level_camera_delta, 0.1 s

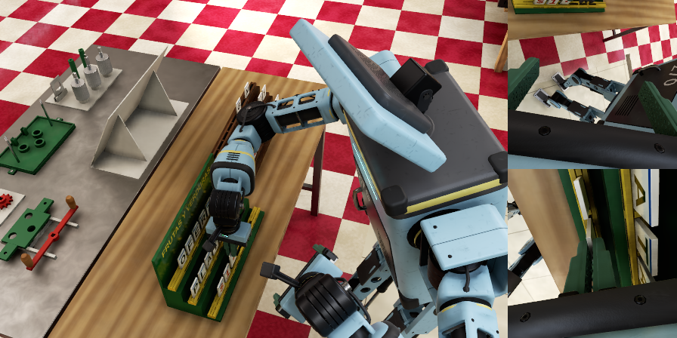R -113 1166 779, 0 100 0, -95 0 32, 4. L 50 839 504, -14 71 69, 65 -46 60, 110. Base. Camera 1253, -3 73 68, 100 4 0

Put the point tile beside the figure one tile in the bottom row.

R500506500500500500496 L500500500 B500500500
